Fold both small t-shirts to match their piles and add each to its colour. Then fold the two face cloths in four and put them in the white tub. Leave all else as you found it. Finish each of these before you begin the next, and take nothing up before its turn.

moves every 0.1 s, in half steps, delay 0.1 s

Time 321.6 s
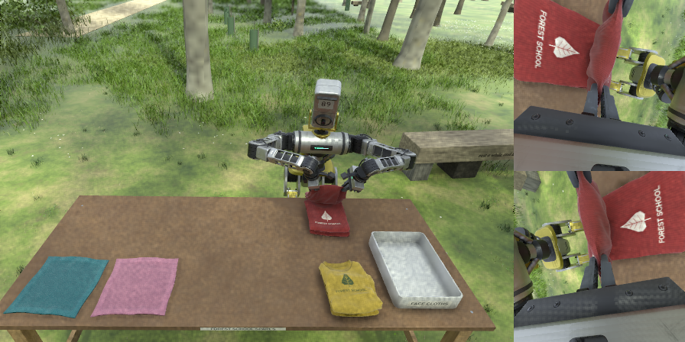C533 R582722558530585544499546411007e511683580 L614722557472585545501453589008e685689576

R499534464 L499534464
R499536464 L499534466
R501536465 L499536464
R501534465 L499536464
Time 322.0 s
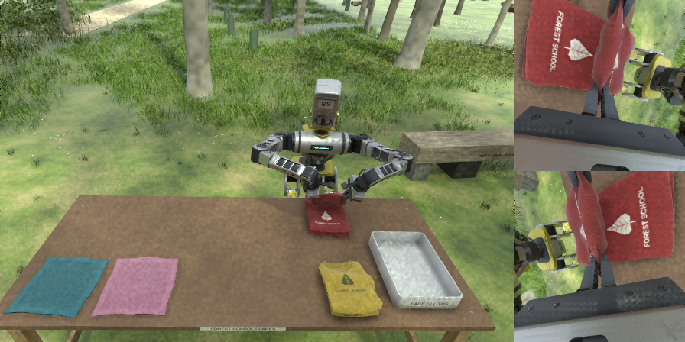C533 R582730550530584545499547412007e515688577 L614729550472585545501453589008e681692573

R501534465 L501536465
R500536466 L500534466
R500536466 L501536465500500500500
R499536464 L499536464
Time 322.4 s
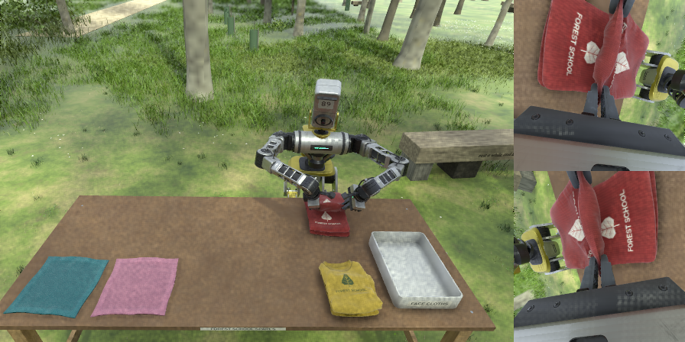C533 R582737543530584545499547412007e521692574 L614737542472585545501453588008e676696571

R499536464 L499536464
R500534466 L499532466
R501526473 L501526473
R500518481 L500520481500500500500
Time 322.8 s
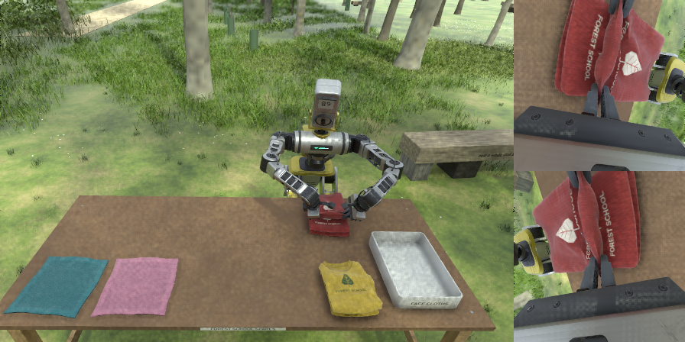C533 R582745535530584545499547412007e528696572 L613744535472585545501453588008e670699569

R499510489
L499504497
R500500500
hold
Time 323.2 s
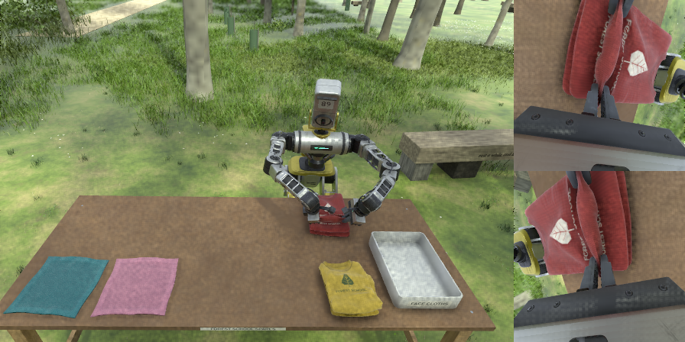C533 R582746534530584545499547412007e529697571 L614746533472585545501453588008e668700569

hold
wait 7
R501500498 L501500498
R500502494 L502502494
R500504487498500499511 L502504488498500499511
